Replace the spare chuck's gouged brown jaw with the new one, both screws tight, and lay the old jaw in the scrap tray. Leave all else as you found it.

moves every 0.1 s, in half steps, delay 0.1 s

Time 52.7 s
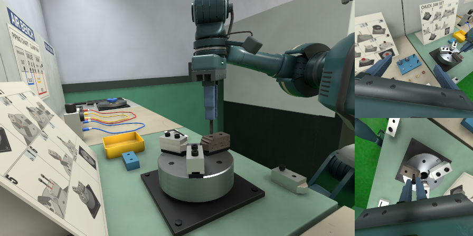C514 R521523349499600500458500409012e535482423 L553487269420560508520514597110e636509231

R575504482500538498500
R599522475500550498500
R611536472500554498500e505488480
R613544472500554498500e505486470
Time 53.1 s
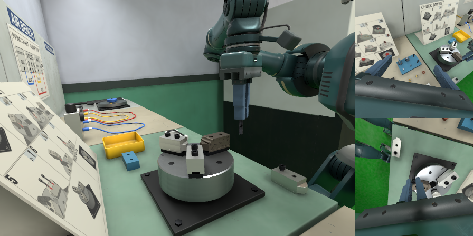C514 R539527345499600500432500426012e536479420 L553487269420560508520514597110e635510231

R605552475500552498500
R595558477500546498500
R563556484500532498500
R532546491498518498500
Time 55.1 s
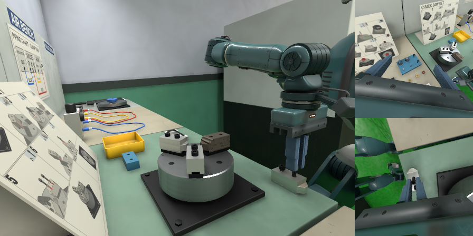C514 R559553340500600500411500454012e534486410 L553487269420560508520514597110e636509231

R500512500
R500506500
hold
hold
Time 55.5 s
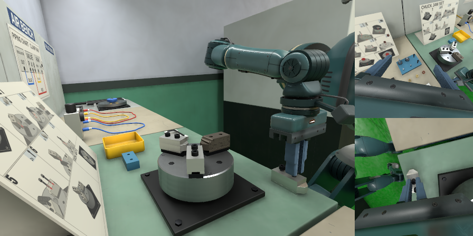C514 R559555340500600500411500454012e534487410 L553487269420560508520514597110e636509232

hold
R500500500500500500538
hold
hold
hold
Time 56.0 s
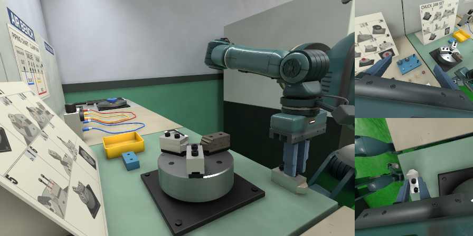C514 R559555340500600500411500454031e534487410 L553487269420560508520514597110e636509232

hold
hold
hold
hold
R498488502500502502500
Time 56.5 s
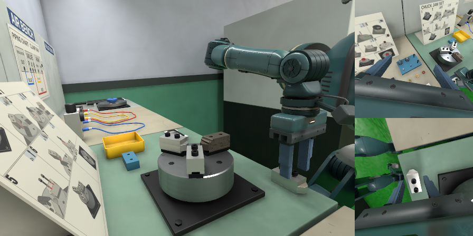C514 R559555340500600500411500454050e534487410 L553487269420560508520514597110e636509232

R496466504498506502500
R484446509494524510500
R465436519485552520500e515442545
R449436528477576525500
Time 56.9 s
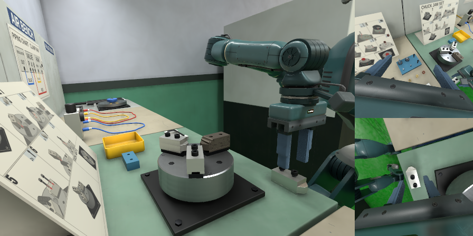C514 R557547341494600496406493466050e536479415 L553487269420560508520514597110e636510231

R441444534467588527500
R437454536459592525500
R435462536451590522500
R431470534445588520500
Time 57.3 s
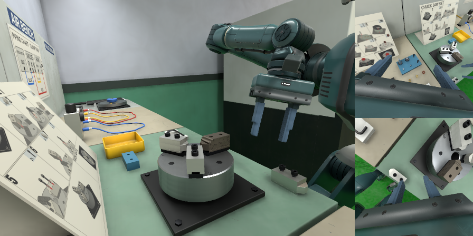C514 R544535349467593483410475534050e540471431 L553487269420560508520514597110e635510231

R429478530441584516500
R429492522446568510500
R432512510456550507500e495530530
R442528496472530505500
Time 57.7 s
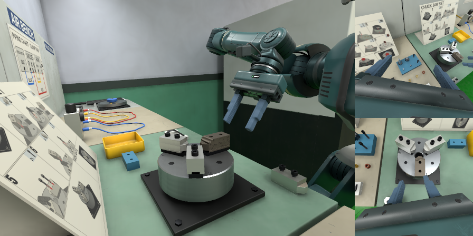C514 R528532354444578472446492584050e540476442 L553487270420560508520514597110e635510231

R454536488488514504500
R468536487
R478526489
R490514494
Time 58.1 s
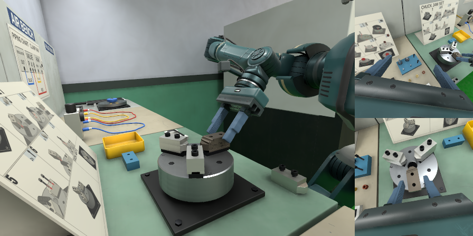C514 R519539352440574471455499589050e538481440 L553487269420560508520514597110e636510231

hold
R500502500
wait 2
R500500500498500500460
R500500500498500500460
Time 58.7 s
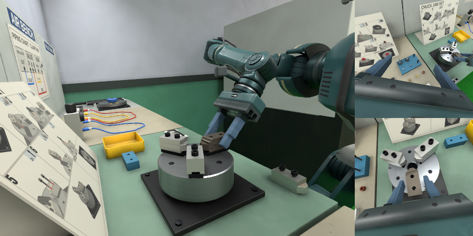C514 R518540352440574470454499589050e537482440 L553487269420560508520514597110e636510231

R500500500500500500460
hold
hold
hold
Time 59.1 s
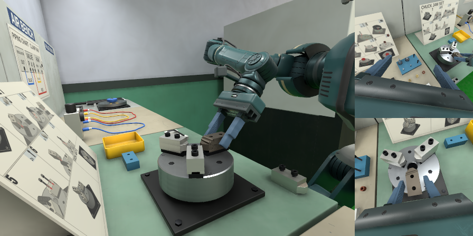C514 R518540352440574470454499589045e537482440 L553487269420560508520514597110e636510231

R500500500500500500460
hold
hold
hold
R500492500
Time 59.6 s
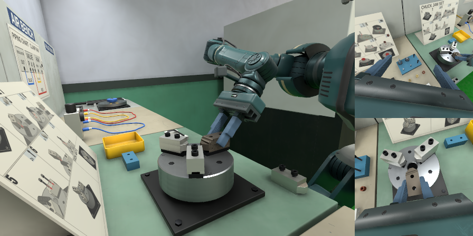C514 R518540352440574470454499589031e537482440 L553487269420560508520514597110e636510231

R500480500
R494462504
R484444511500502500500e515472521
R465440527500506500500e521474533
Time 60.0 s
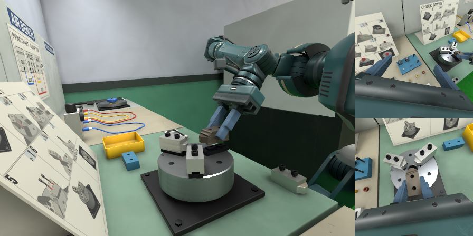C514 R517533353440575471455499589031e539478442 L553487269420560508520514597110e636509231

R443448542500508500500e523484545
R424466557500510498500
R410482569500514498500
R403498575500516500500
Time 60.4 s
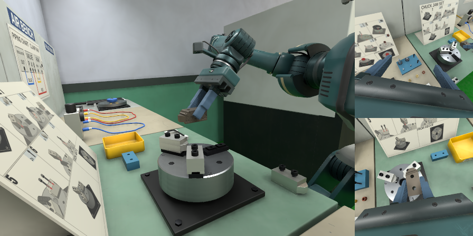C514 R502525365439575475462500592031e544478453 L553487269420560508520514597110e636510231

R401510575500516500500
R401518575500516500500e507524528
R401524575500516500500e505520522
R406528573500514502500e502522514
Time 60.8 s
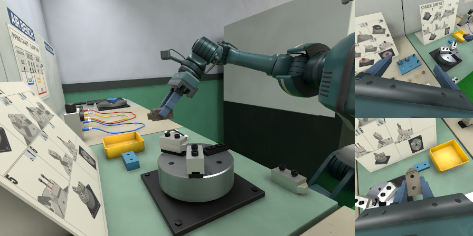C514 R480529381437576483473500596031e545483459 L553487269420560508520514597110e636509231

R406530573500514502500e500522510
R405534575500516502500
R406536573500516502500
R412544567500514502500
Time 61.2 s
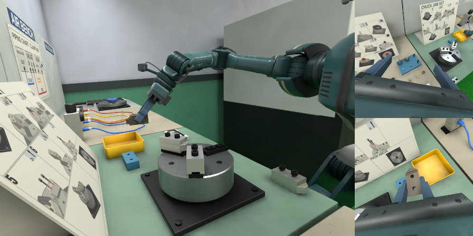C514 R457537399435576490485500599031e544489460 L553487269420560508520514597110e636509231

R418550561500512502500
R438552546500510502500
R463548527
R486534510500502502500
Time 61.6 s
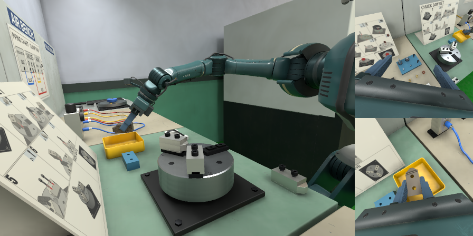C514 R446548408435575494491500600031e541495457 L553487269420560508520514597110e636509231

R496516502
hold
hold
hold
R498520496500502500500
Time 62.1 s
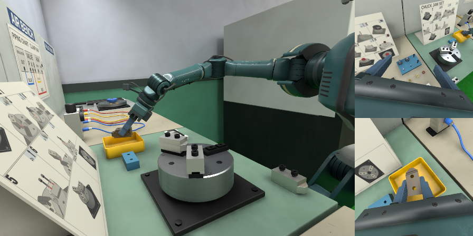C514 R446549408434575494491500600031e541496457 L553487269420560508520514597110e636509231

R496540496e492510488
R498550498500502502500
R500544498
R502536498
